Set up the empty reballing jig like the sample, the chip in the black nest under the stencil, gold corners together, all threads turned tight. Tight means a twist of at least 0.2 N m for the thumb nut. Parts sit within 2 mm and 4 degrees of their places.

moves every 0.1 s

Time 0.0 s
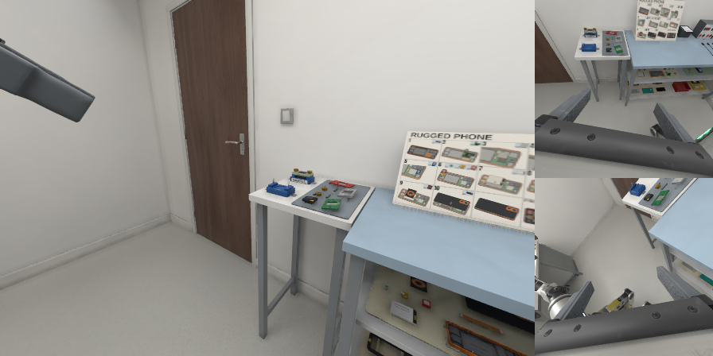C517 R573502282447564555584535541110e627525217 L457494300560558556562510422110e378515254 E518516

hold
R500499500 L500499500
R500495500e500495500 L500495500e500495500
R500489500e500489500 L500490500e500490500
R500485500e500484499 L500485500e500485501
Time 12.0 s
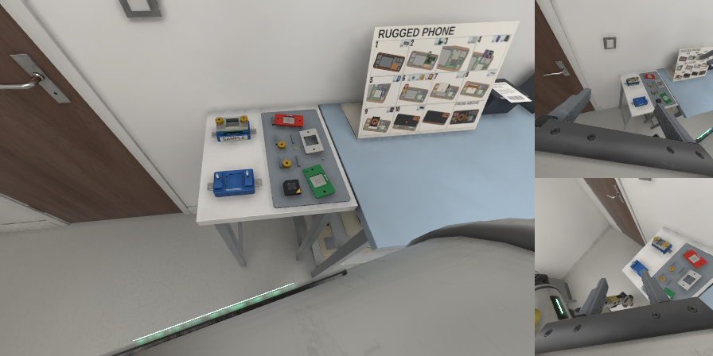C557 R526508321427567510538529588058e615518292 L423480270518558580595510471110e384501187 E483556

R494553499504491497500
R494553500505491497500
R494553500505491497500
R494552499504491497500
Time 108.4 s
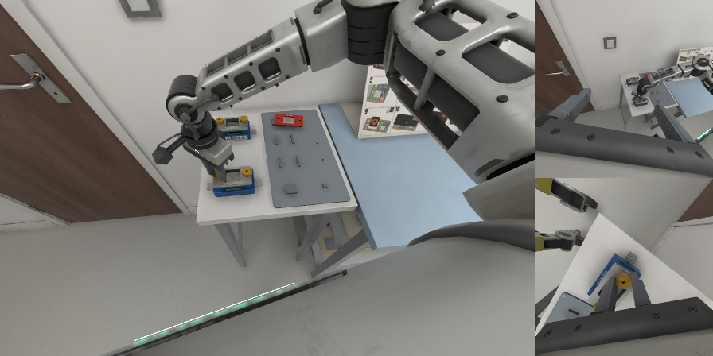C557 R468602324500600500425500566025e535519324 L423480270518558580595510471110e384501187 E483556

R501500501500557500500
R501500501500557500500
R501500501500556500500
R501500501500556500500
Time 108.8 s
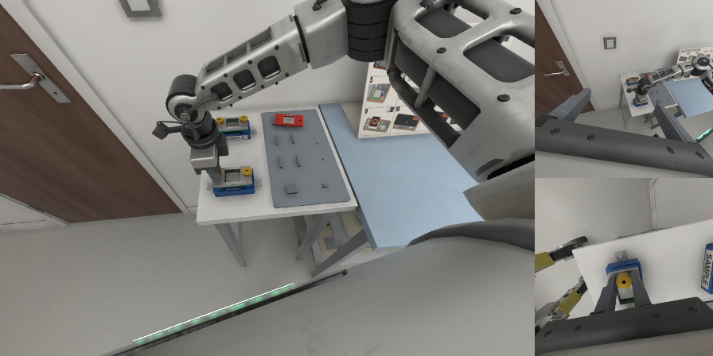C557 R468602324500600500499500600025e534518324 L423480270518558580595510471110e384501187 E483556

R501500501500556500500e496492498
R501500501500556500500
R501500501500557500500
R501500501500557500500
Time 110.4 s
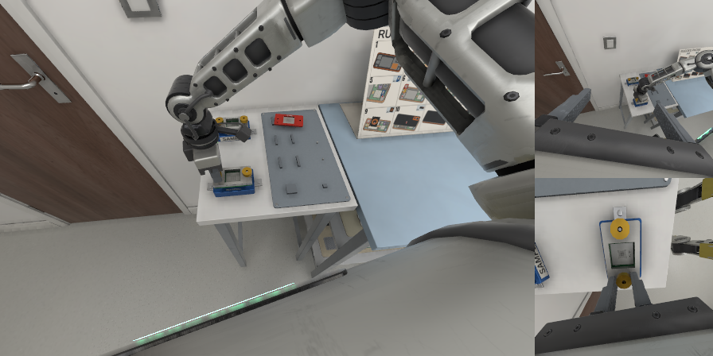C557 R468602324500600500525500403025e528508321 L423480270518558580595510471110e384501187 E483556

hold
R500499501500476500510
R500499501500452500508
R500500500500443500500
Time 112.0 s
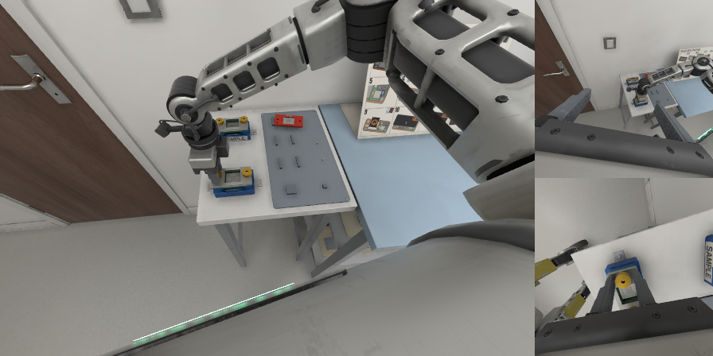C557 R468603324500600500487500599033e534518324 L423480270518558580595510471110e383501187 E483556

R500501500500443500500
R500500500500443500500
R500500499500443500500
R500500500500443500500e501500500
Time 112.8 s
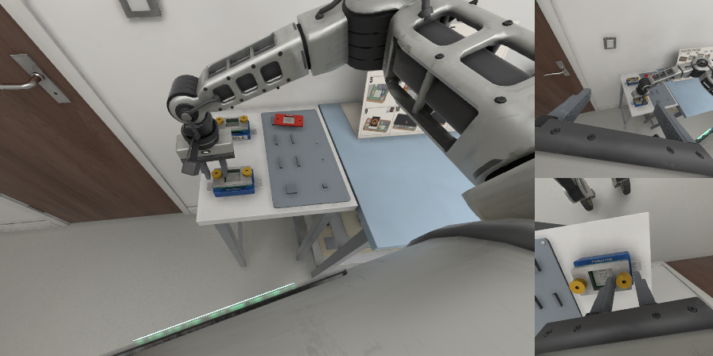C557 R468602324500600500404500472033e536521325 L423480270518558580595510471110e384501187 E483556

R500500500500443500500
R500501500500443500500
R500500500500447500467
R500500500500467500500
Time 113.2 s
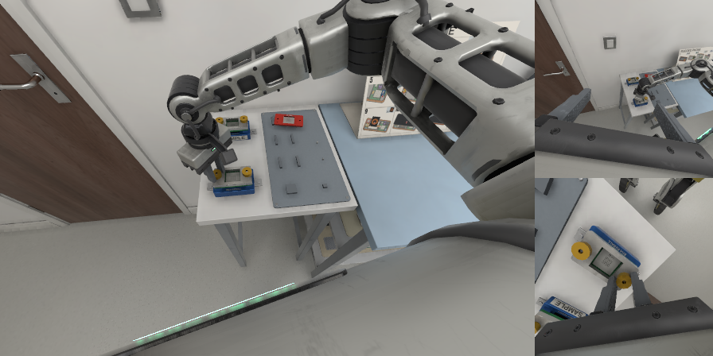C557 R468602324499600500452499412024e536523325 L423480270518558580595510471110e384501187 E483556

R500500500500488500500
hold
R500500501501504500500
R500500501500524499500e497495499
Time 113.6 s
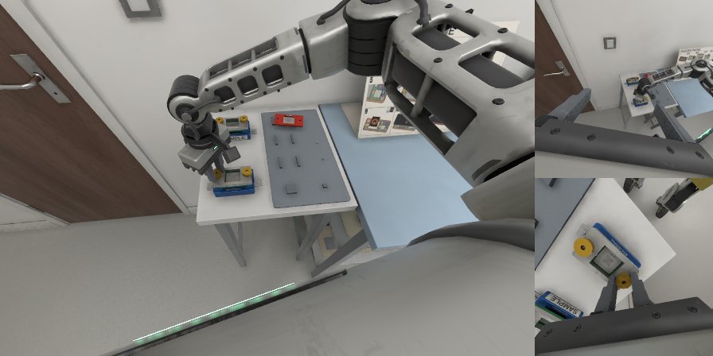C557 R468602324499600500450500413024e536523325 L423480270518558580595510471110e384501187 E483556

R500500501500545499500
R500500501500555500500
R500500501501558500500
R500500501501558500500
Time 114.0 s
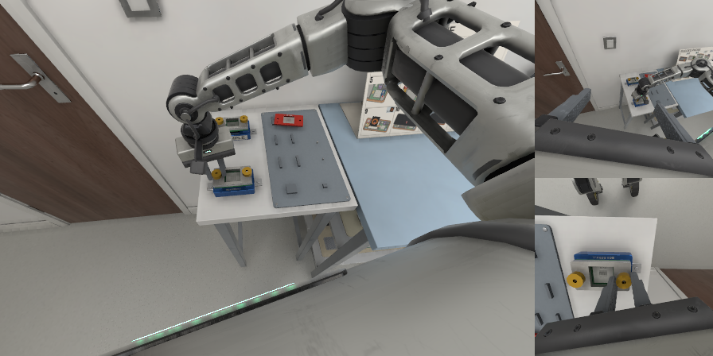C557 R468602324500600500403500477024e536522325 L423479270518558580595510471110e384501187 E483556

R500500501500558500500
R500500501500558500500e498493499
R500500501500557500500
R500500501500557500500
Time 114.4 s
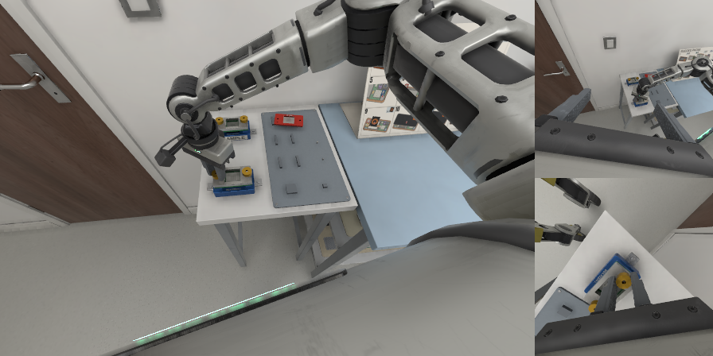C557 R468602324500600500419500558024e535520325 L423480270518558580595510471110e384501187 E483556

R500500501500558500500
R500500501500558500500
R500500501500557500500
R500499501500557500500
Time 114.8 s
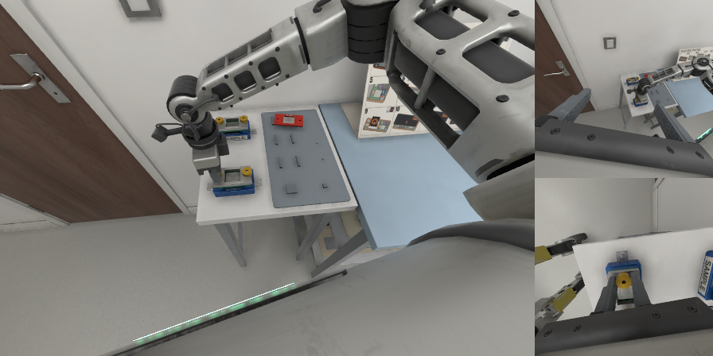C557 R468602324500600500491500600024e534519324 L423480270518558580595510471110e384501187 E483556

R500499501500558500500e497494499
R500499501500558500500
R500499501500557500500
R500499501500557500500e497493498
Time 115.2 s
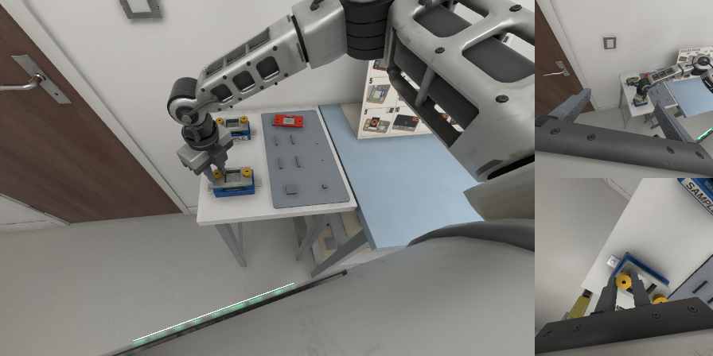C557 R468603324500600500569500572024e533517324 L423480270518558580595510471110e383501187 E483556

R500499501500558500500
R500499501500558500500
R500499501500557500500e496490497
R500499501500557500500
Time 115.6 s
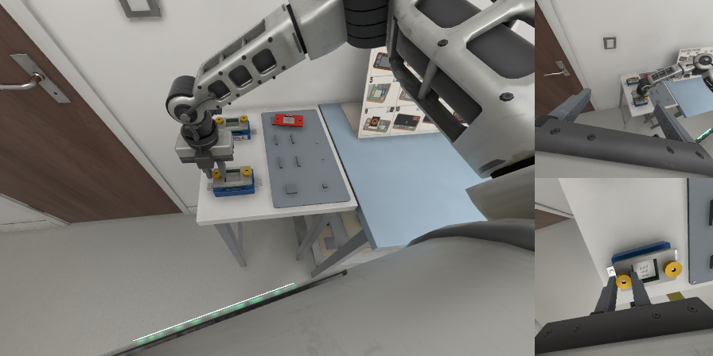C557 R468602324500600500600500495024e532513323 L423480270518558580595510471110e384501187 E483556

R500499501500558500500
R500499501500558500500
R500499501500557500500
R500499501500557500500
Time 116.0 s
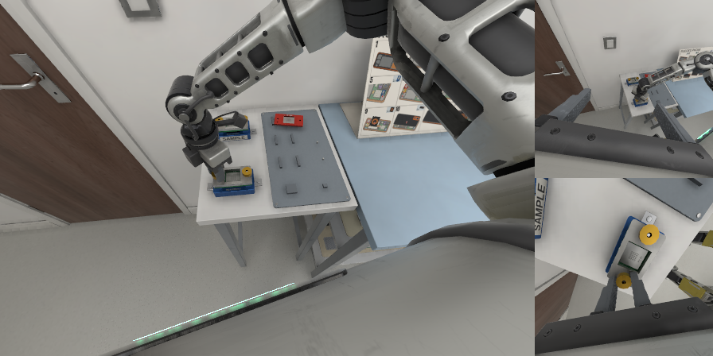C557 R468602324500600500561500421024e530510322 L423479270518558580595510471110e384500187 E483556

R500499501500554500500
R500499501500534500500
R500499501500512500500
hold
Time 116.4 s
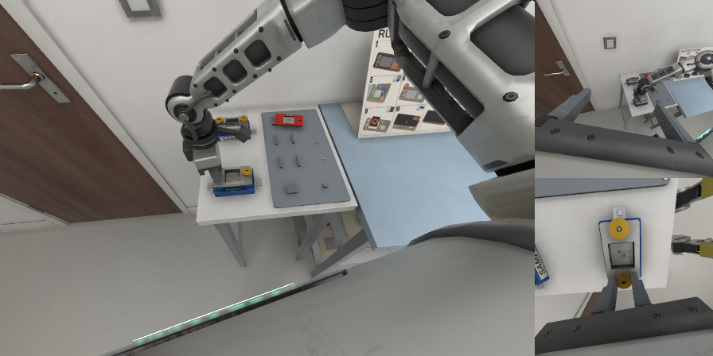C557 R468602324500600500524500403024e528508321 L423480270518558580595510471110e384501187 E483556

hold
R500499501500476500510
R500499501500452500509
R500500500500442500500
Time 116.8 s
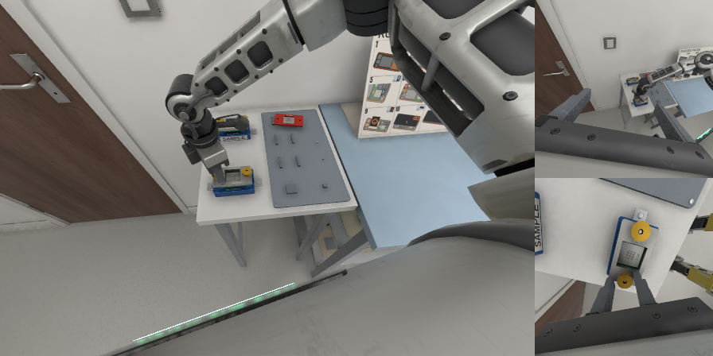C557 R468602324500600500564500423033e530509321 L423480270518558580595510471110e384501187 E483556

R500501499500442500500
R500500499500442500500
R500500499500442500500
R500500500500442500500e504505502
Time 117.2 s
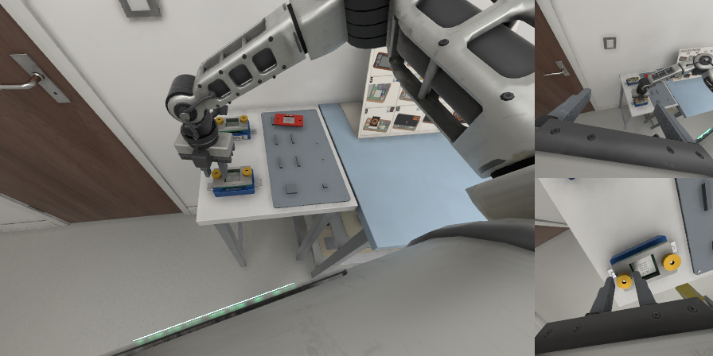C557 R468602324500600500600500500033e532513323 L423480270518558580595510471110e384501187 E483556

R500501500500442500500
R500500500500442500500
R500500500500442500500
R500500500500442500500
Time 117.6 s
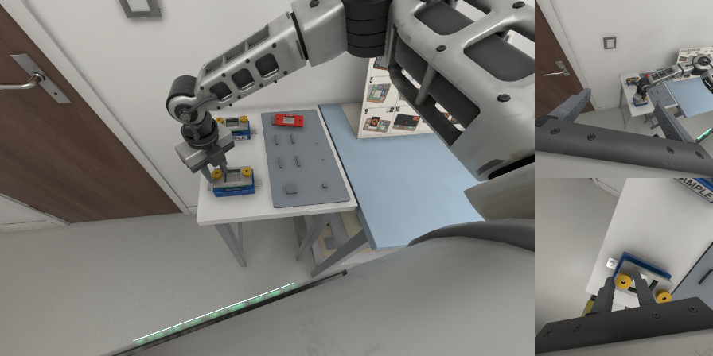C557 R468603324500600500565500576033e533516324 L423480270518558580595510471110e384501187 E483556

R500500500500442500500e502504501
R500500500500442500500
R500500500500442500500
R500501500500442500500
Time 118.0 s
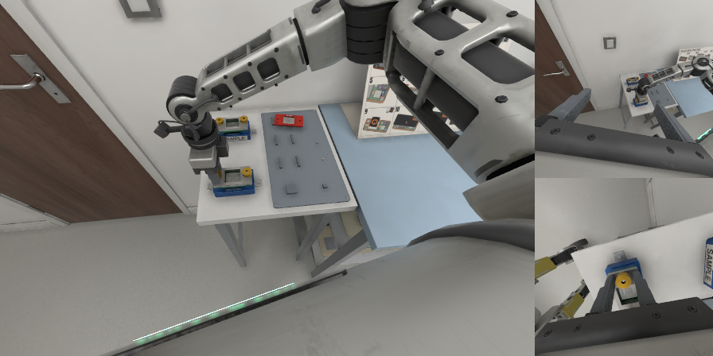C557 R468603324500600500484500599033e534519324 L423480270518558580595510471110e383501187 E483556

R500501500500442500500
R500500500500442500500e500501500
R500500500500442500500
R500500500500442500500
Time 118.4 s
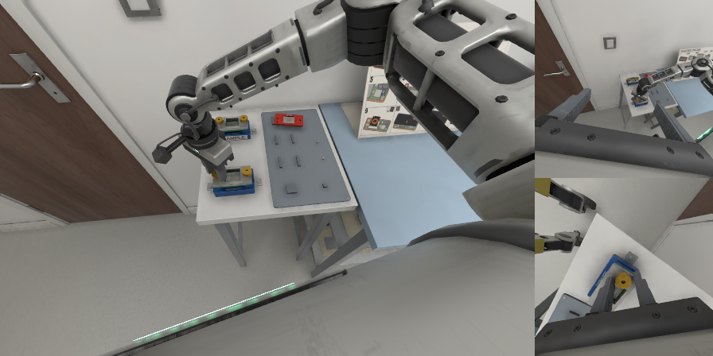C557 R468602324500600500414500551033e535519324 L423479270518558580595510471110e384500187 E483556

R500500500500446500467
R500500500500466500500
R500500500500488500500
hold
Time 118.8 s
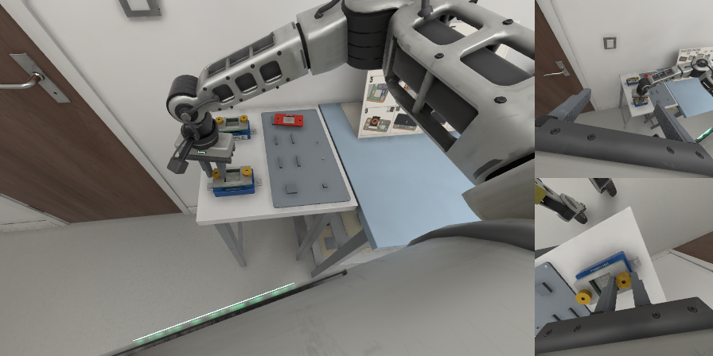C557 R468602324500600500401500512024e535521325 L423479270518558580595510471110e384500187 E483556

R500500500500504500500
R500500500500524500500
R500500500500545500500
R500500500500554500500e497494499
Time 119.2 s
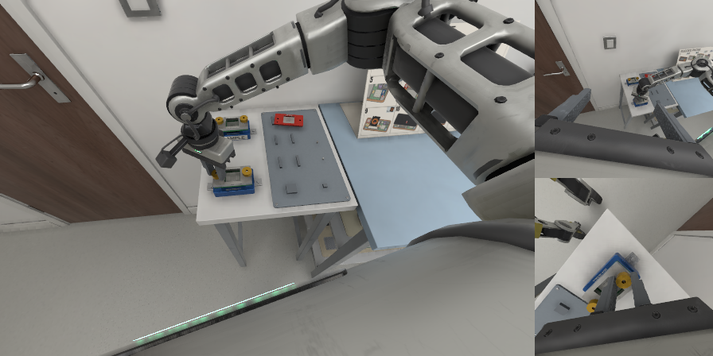C557 R468602324500600500416500554024e535521325 L423479270518558580595510471110e384500187 E483556

R500500500500556500500
R500500500500557500500
R500500500500557500500
R499500500500557500500
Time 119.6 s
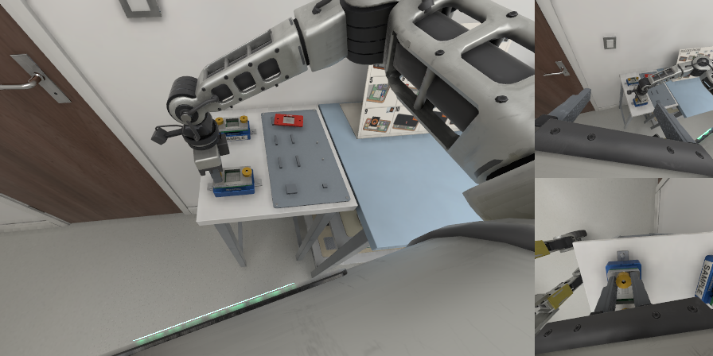C557 R468603324500600500485500599024e534519324 L423480270518558580595510471110e384501187 E483556

R499500501500557500500
R499500501500557501500e498494499
R499500501500557501500
R499499501500556500500
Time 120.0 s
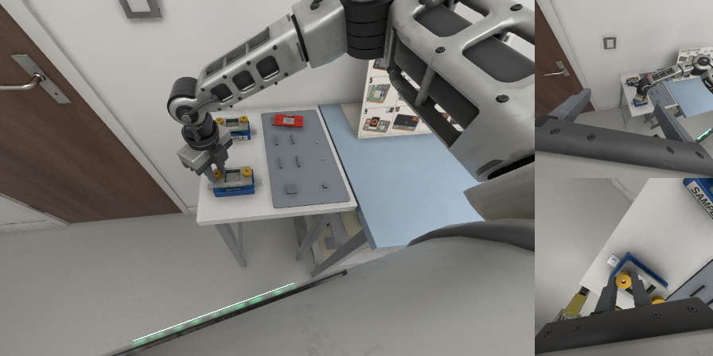C557 R468603324500600500564500576024e533517324 L423480270518558580595510471110e383501187 E483556

R499499501500556500500
R499499501500557500500e497493498
R500499501500558500500
R500500501500558500500
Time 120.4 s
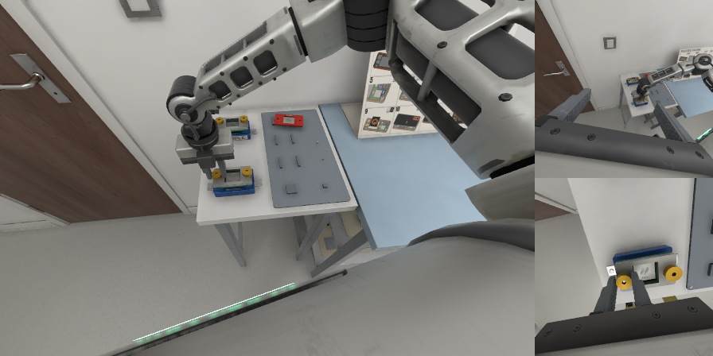C557 R468603324500600500600500503025e532514323 L423480270518558580595510471110e384501187 E483556

R500500500500558500500
R500500500500558500500e493489496
R500500499500554500500
R500499500500533500500
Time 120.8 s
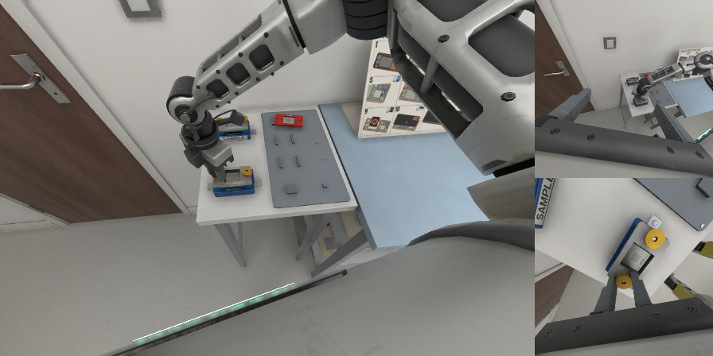C557 R468603324500600500573500432025e530510322 L423480270518558580595510471110e384501187 E483556

R500500500500513500500
hold
hold
R500500500500513500500
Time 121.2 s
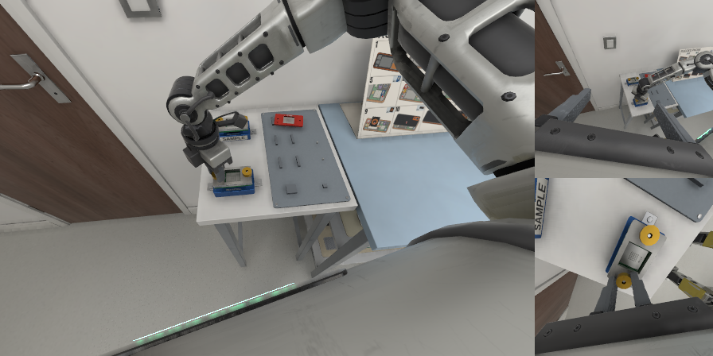C557 R468603324500600500568500427025e530510322 L423480270518558580595510471110e384501187 E483556

R500500500500524500500
R500500500500518500500
hold
hold
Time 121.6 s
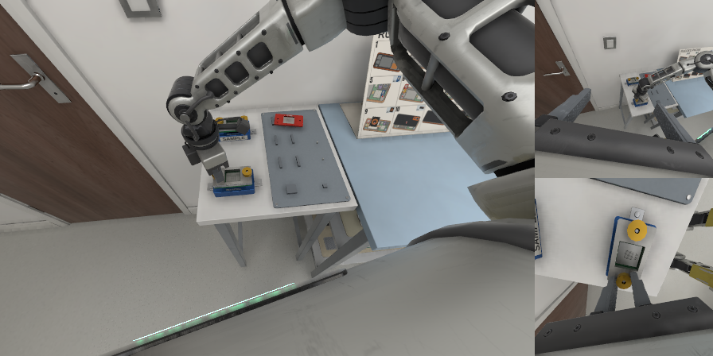C557 R468603324500600500552500414024e529509321 L423480270518558580595510471110e384501187 E483556

R500500501500500500512
hold
R500500500
hold
R500499500
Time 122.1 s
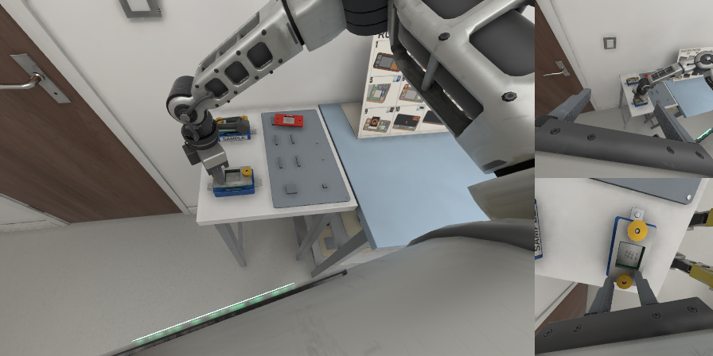C557 R468603324500600500552500414036e529509321 L423480270518558580595510471110e384501187 E483556

R500494500
R500488500
R503478501500498500500
R509470503500494500524
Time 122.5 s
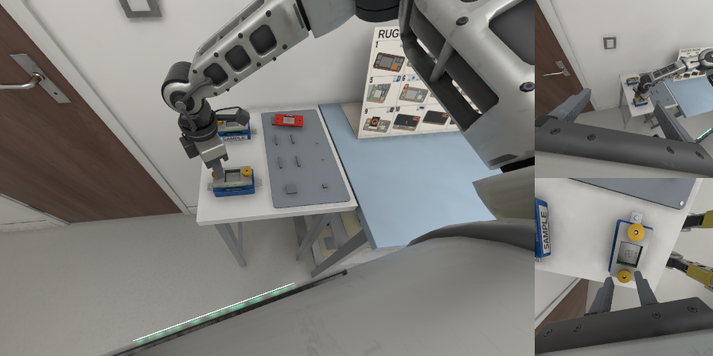C557 R469595325500600500554500416036e531506321 L423480270518558580595510471110e384501187 E483556

R521470506500485500500
R531473509500477500500
R539476512500472500500
R542478514500470500500
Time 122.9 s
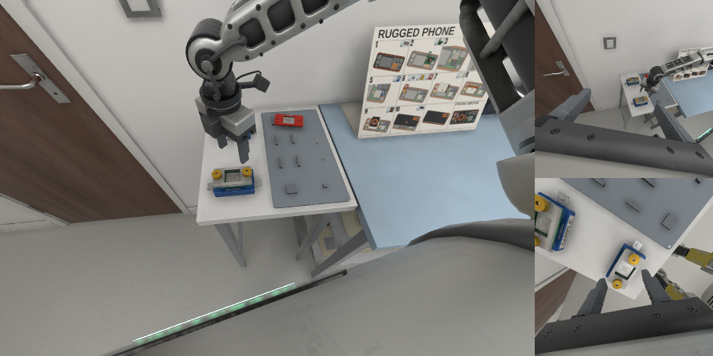C557 R483584329499600500579501439060e546499322 L423480270518558580595510471110e384501187 E483556

R541480513500470499500
R538482512500472499500
R529487509500478500500
R519492506500486500500
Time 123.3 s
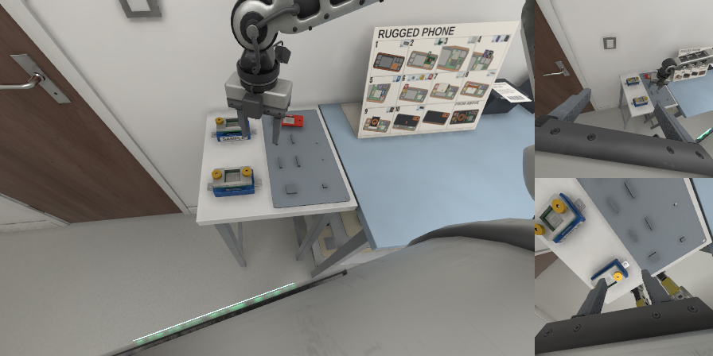C557 R498577333499600500596501472060e564498321 L423480270518558580595510471110e383501187 E483556

R509496503500493499500
hold
hold
hold
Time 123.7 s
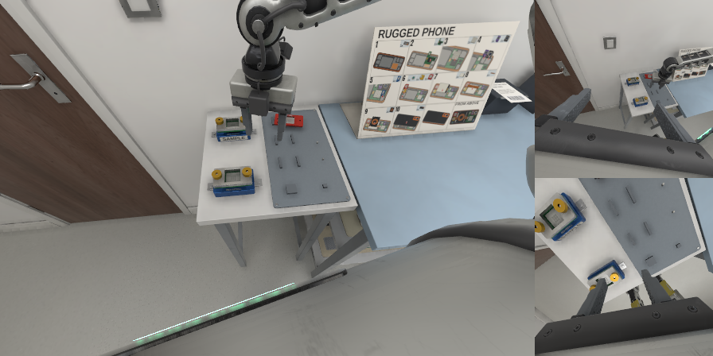C557 R499576334500600500597500476060e566497320 L423480270518558580595510471110e384501187 E483556

hold
hold
hold
hold
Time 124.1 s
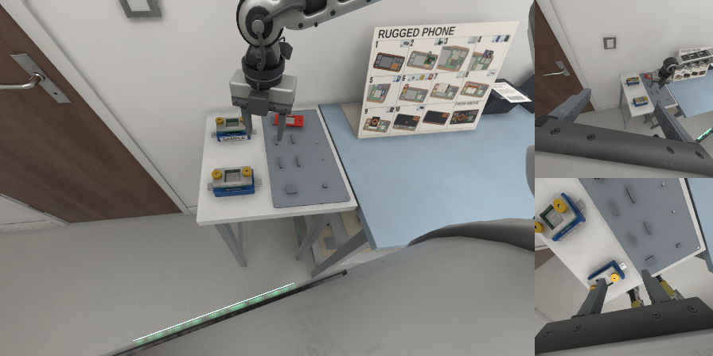C557 R499576334500600500597500475060e566497320 L423480270518558580595510471110e384501187 E483556

hold
hold
hold
hold
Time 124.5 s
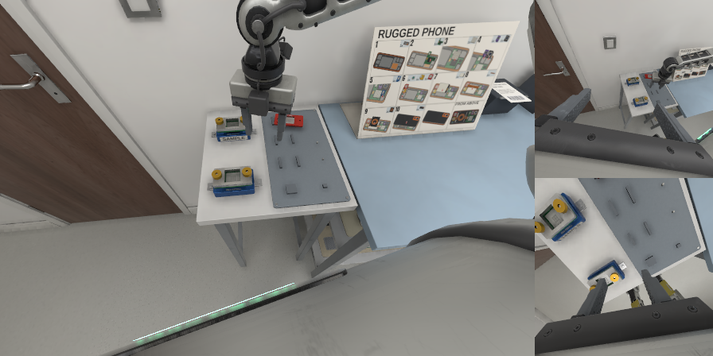C557 R499576334500600500597500475060e566497320 L423480270518558580595510471110e384501187 E483556

done
